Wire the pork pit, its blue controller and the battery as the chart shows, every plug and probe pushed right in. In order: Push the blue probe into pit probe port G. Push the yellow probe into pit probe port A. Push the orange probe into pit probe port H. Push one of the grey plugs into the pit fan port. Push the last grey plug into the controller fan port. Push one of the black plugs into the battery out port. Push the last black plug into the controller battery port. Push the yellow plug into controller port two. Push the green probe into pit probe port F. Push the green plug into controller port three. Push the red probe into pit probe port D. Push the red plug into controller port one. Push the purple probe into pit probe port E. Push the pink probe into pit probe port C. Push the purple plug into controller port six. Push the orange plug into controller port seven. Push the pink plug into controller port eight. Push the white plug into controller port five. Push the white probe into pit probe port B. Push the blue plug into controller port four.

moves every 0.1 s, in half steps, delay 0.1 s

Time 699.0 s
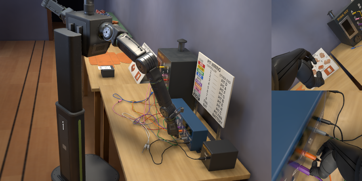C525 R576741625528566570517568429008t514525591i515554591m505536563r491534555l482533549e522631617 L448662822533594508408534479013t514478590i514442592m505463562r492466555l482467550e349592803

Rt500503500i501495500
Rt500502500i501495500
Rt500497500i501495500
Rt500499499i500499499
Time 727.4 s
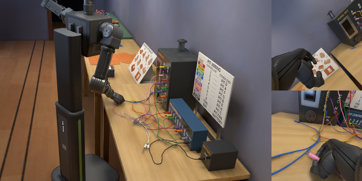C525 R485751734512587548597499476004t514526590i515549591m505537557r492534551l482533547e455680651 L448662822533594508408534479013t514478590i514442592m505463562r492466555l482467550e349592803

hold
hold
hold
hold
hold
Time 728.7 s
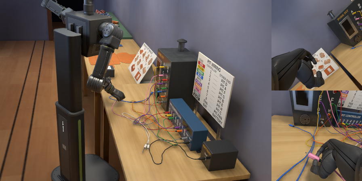C525 R487740728513586550594506467003t515528590i516548592m505538553r491536548l482534543e452676643 L447662822533594507408534479013t514478590i514442592m505463562r492466555l482467550e349592803

R548436424505524509500t502514493i503487492m500500499e503468435
R556438412504524507500t502515492i503485491
R565446402503526505500t502516491i503485490
R570456396502526503500t502516492
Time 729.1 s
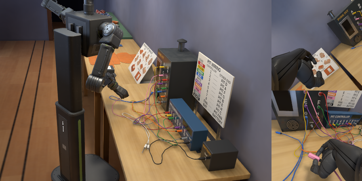C525 R495730715515585551589511455002t515528589i516548592m506538553r492536547l482535543e453671632 L448662822533594507408534479013t514478590i514442592m505463562r492466555l482467550e349592803

R575466392501526502500e521456434
R575476389499526498500e526454435
R577482388500524496500e528454438
R577488388500524496500e528452443
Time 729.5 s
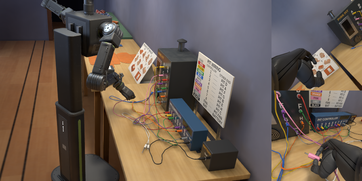C525 R508725697522585549581512443002t514529590i516548592m506538553r492536547l482535543e457663621 L447662822533594507408534479013t514478590i514442592m505463562r492466555l482467550e349592803

R579490387500524496500e528452446
R580492388498524497500e529452452
R580494388498522497500e528454457
R581496390498522497500e528456462
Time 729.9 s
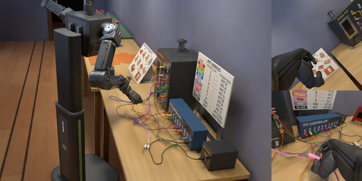C525 R521723679529584545573511433002t514529590i516548592m506538553r492536547l482535543e462655612 L448662822533594507408534479013t514478590i514442592m505463562r492466555l482467550e349592803

R582496389501520497500e529454463
R583496391501520497500e515464475
R583498391501520497500e489480490
R582498389499522498500e477494500
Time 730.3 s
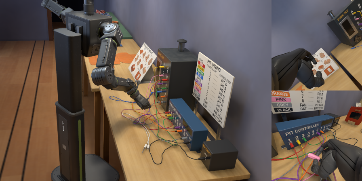C525 R535723661535584542566510425002t514529589i516548592m506538553r492536547l482535543e465648607 L448662822533594508408534479013t514478590i514442592m505463562r492466555l482467550e349592803

R582500389499522498500e478506506
R582500389499522498500e495506503
R583502391502522499500e504514507
R583506391502522499500
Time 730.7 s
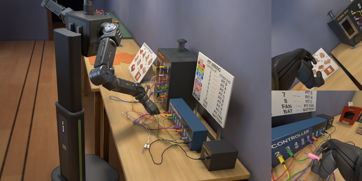C525 R549723643540583538557510418002t514529589i516548592m506538553r492536547l482535543e464649608 L447662822533594508408534479013t514478590i514442592m505463562r492466555l482467550e349592803

R582512392500524500500
R583518394501526502500e554508500
R581530399499530503500t504515492e567516506
R577544407499532503500e573526516
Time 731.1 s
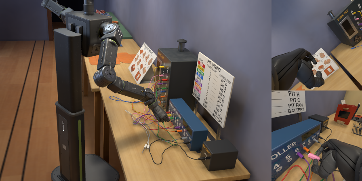C525 R562725626544583534545512411002t514529589i516548592m506538553r492536547l482535543e471650608 L448662822533594508408534479013t514478590i514442592m505463562r492466555l482467550e349592803

R566564425498534504500
R550578444499534505500
R531576467497528507500
R517562485496520505500
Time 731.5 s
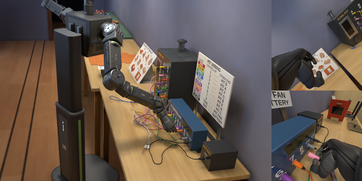C525 R572737615547584525528513405002t516528589i516548592m506538553r492536547l482535543e482658614 L448662822533594508408534479013t514478590i514442592m505463562r492466555l482467550e349592803

R507540496498512504500
hold
Rt502513494i503486490
Rt501508497i501490494r500500499l500500499
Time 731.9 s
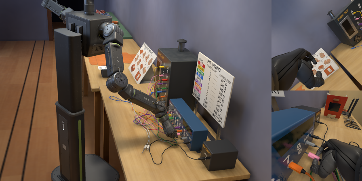C525 R573742615547585522523512403002t516528589i516548592m506538553r492536547l482535543e484662618 L448662822533594508408534479013t514478590i514442592m505463562r492466555l482467550e349592803

Rt501506498i501492495
hold
hold
hold
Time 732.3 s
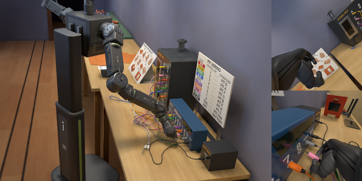C525 R573742615547585522523512403003t516527590i515547592m506538553r492536546l481535542e484662618 L448662822533594508408534479013t514478590i514442592m505463562r492466555l482467550e349592803

R497500499
hold
hold
hold
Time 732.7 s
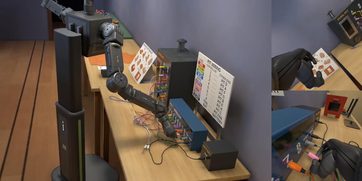C525 R573742615547585522523512403003t516527590i515547592m506538553r492536546l481535542e484662618 L448662822533594508408534479013t514478590i514442592m505463562r492466555l482467550e349592803

hold
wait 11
R503500501499500505500t499508497
R505500501497498514500
R511500503495496522500
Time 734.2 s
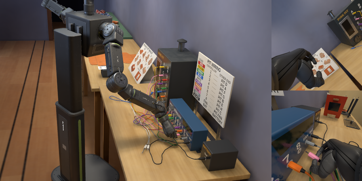C525 R573742615546586522523512403003t516527590i515547592m506538553r492536546l481535542e485662618 L448662822533594508408534479013t514478590i514442592m505463562r492466555l482467550e349592803

R514500501493494530500e558474491
R514500501493494530500t501509496
R513498499495494526500t501510495i502490494
R507498500496496516500t501512494i502489493
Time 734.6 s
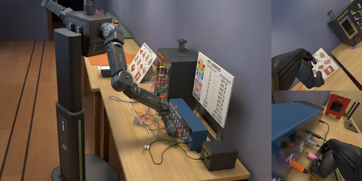C525 R575742615532593519524512404003t515527590i515547592m506538553r492536546l481535542e494658617 L448662822533594508408534479013t514478590i514442592m505463562r492466555l482467550e349592803

Rt502514494i503488492
R499498498t501508497i500491495
Rt501507498i500492496
Ri502493496
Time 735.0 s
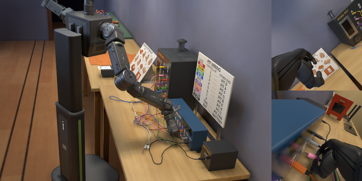C525 R575742615527595518524512404003t515527590i515547592m506538553r492536546l481535542e495657617 L448662822533594508408534479013t514478590i514442592m505463562r492466555l482467550e349592803

hold
R500500500
hold
hold
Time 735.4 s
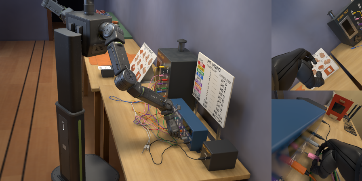C525 R575742615527595518524512404003t515527591i517548592m506538553r492536546l481535542e495657617 L448662822533594508408534479013t514478590i514442592m505463562r492466555l482467550e349592803

hold
hold
R499500498502500496500
R499498498502500492500
R499498498503498486500
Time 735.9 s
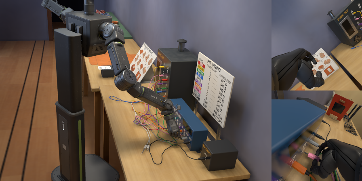C525 R575742615528594519524512404003t515527591i517548592m506538553r492536546l481535542e495658617 L448662822533594508408534479013t514478590i514442592m505463562r492466555l482467550e349592803

R499498498503498482500
R499500498505498481500
R499500498504498484500
hold
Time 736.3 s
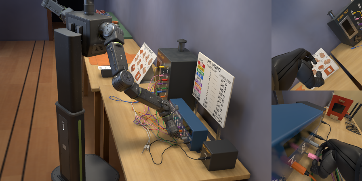C525 R576742615537590521527512404003t515527591i517548592m506538553r492536546l481535542e491659617 L448662822533594508408534479013t514478590i514442592m505463562r492466555l482467550e349592803

hold
hold
R500500500499500498500t502508496
hold
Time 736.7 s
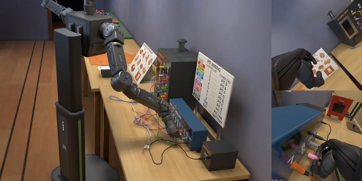C525 R576742615539590522527511404003t515527591i517548592m506538553r492536546l481535542e490659617 L448662822533594508408534479013t514478590i514442592m505463562r492466555l482467550e349592803

hold
hold
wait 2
R499500498500502504500
R500500500498504508500
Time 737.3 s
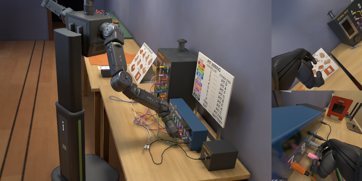C525 R576742615539590521527511404003t516527590i517548592m506538553r492536546l481535542e490660617 L448662822533594508408534479013t514478590i514442592m505463562r492466555l482467550e349592803

R502500499497506514500
R503498501496508516500
R505498501497506514500
R505498501499504510500
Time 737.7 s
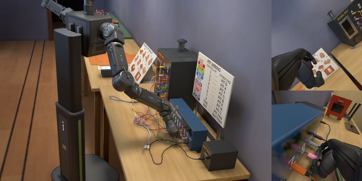C525 R576742615533592519523511403003t516527590i517548592m506538553r492536546l481535542e494659618 L448662822533594508408534479013t514478590i514442592m505463562r492466555l482467550e349592803

R507500500
R507500500
hold
Rt502509496i501491494
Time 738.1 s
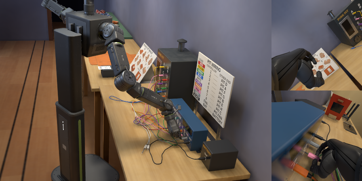C525 R577742615530594518521512403003t516527590i517548592m506538553r492536546l481535542e495659619 L448662822533594508408534479013t514478590i514442592m505463562r492466555l482467550e349592803

Rt502511495i501489493
Rt502513494i500487491
Rt502514493i500486490
Rt503515493
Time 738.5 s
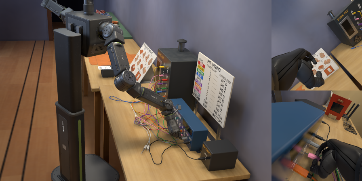C525 R577742615530594518521512403002t516528590i516547591m506538553r492536546l481535542e495659619 L448662822533594508408534479013t514478590i514442592m505463562r492466555l482467550e349592803

Rt503516492i503485490
hold
hold
hold
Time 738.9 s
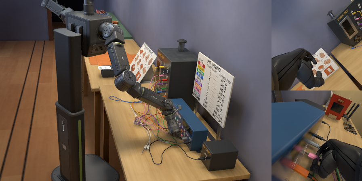C525 R577742615530594518521512403002t516528589i515547591m506538553r492536546l481535542e495659619 L448662822533594508408534479013t514478590i514442592m505463562r492466555l482467550e349592803

hold
hold
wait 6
R497498499
R495498499
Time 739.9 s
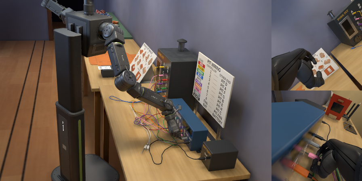C525 R577742615530594518521512403002t516528589i515547591m506538553r492536546l481535542e495659619 L448662822533594508408534479013t514478590i514442592m505463562r492466555l482467550e349592803

R492500498
R489500497t501511495i502489493
Rt500506498i501493496
hold
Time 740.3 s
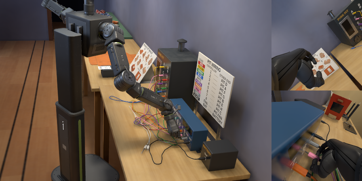C525 R576742615531594518521512403002t517528590i516548591m506538553r492536546l481535542e494659618 L448662822533594508408534479013t514478590i514442592m505463562r492466555l482467550e349592803

hold
hold
hold
hold
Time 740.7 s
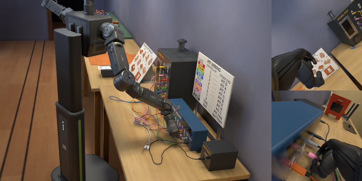C525 R576742615531594518521512403003t516527590i515548591m506538553r492536546l481535542e494659618 L448662822533594508408534479013t514478590i514442592m505463562r492466555l482467550e349592803

hold
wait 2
R500498500499498503500
R502498503
R505496504499496503500
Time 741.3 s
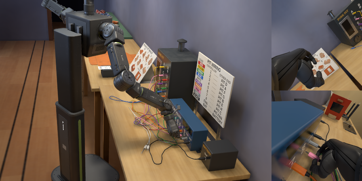C525 R576742615530594518522512403003t516527590i515548591m506538553r492536546l481535542e494659618 L448662822533594508408534479013t514478590i514442592m505463562r492466555l482467550e349592803

R508498505499498503500e513492499
R507498503e514494501
R508498502
hold
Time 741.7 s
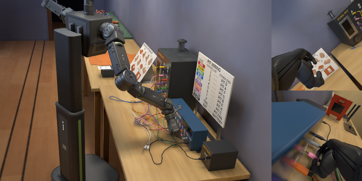C525 R577742615528594518523512403003t516527590i515548591m506538553r492536546l481535542e496658618 L448662822533594508408534479013t514478590i514442592m505463562r492466555l482467550e349592803

Rt500508497i502492496
Rt500510496i502490495
Rt501512494i503489493
Rt501513494i502487492
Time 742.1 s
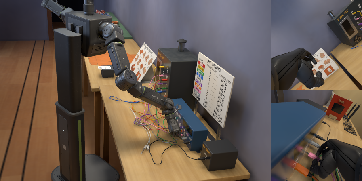C525 R577742615528594518522512403003t516528590i515548592m506538553r492536546l481535542e497658618 L448662822533594508408534479013t514478590i514442592m505463562r492466555l482467550e349592803

Rt501515493i503486491
Rt502516492i504485490
hold
hold
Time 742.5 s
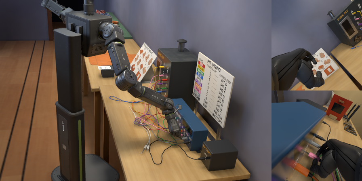C525 R577742615528594518522512403002t516528590i515548592m506538553r492536546l481535542e497658618 L448662822533594508408534479013t514478590i514442592m505463562r492466555l482467550e349592803

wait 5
R498500501
R495500499
R490500499
R489500497t501513494i503486491
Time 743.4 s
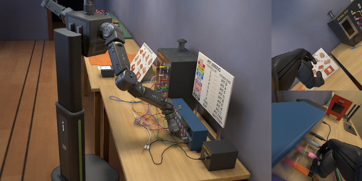C525 R577742615528594518523512403002t516528590i515548591m506538553r492536546l481535542e496658618 L448662822533594508408534479013t514478590i514442592m505463562r492466555l482467550e349592803

Rt500508496i502490494
Rt500506498i502492496
R497498499
Rt500507497
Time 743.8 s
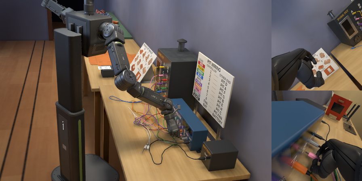C525 R576742615528594518523512403003t516527590i516548592m506538553r492536546l481535542e495658617 L448662822533594508408534479013t514478590i514442592m505463562r492466555l482467550e349592803

hold
hold
hold
hold
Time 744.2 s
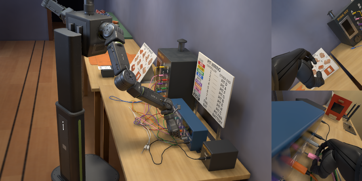C525 R575742615528594518523512403003t515527590i517548592m506538553r492536546l481535542e495658617 L448662822533594508408534479013t514478590i514442592m505463562r492466555l482467550e349592803

hold
hold
R499500498501498497500
R501500497502498492500
R501502497503500486500
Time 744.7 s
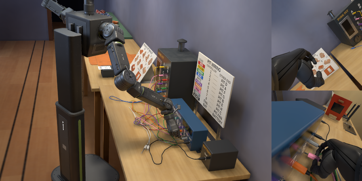C525 R575742615529594518523512403003t515527590i517548592m506538553r492536546l481535542e495658617 L448662822533594508408534479013t514478590i514442592m505463562r492466555l482467550e349592803

R501502497504500484500
R501502497504500484500
R502502499502500485500
R506502499503500489500
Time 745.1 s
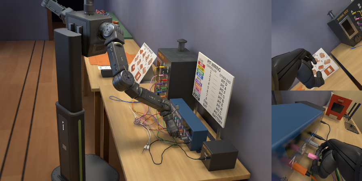C525 R576742615537591520524512404003t515527590i517548592m506538553r492536546l481535542e492659618 L448662822533594508408534479013t514478590i514442592m505463562r492466555l482467550e349592803

R507502500
R509500499501500497500
R507500500
Rt502508497
